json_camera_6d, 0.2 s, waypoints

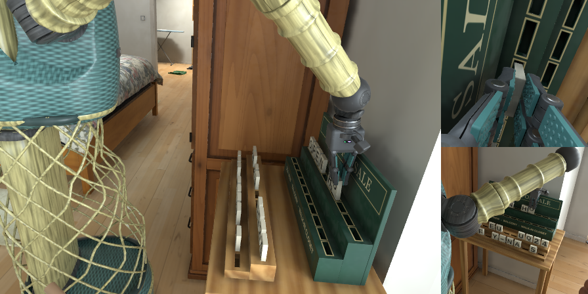R 324 77 829, 6 88 47, -100 2 9, 12. Base. Camera 581, 6 -91 -40
{"arm": {"position": [0.324, 0.077, 0.829], "rotation": [-0.067, 0.475, -0.877, -0.996, 0.022, 0.088], "gripper": 0.012}, "base": [0.000, 0.000, 0.000]}

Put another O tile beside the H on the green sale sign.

{"arm": {"position": [0.324, 0.080, 0.829], "rotation": [-0.067, 0.476, -0.877, -0.996, 0.024, 0.089], "gripper": 0.008}, "base": [0.000, 0.000, 0.000]}
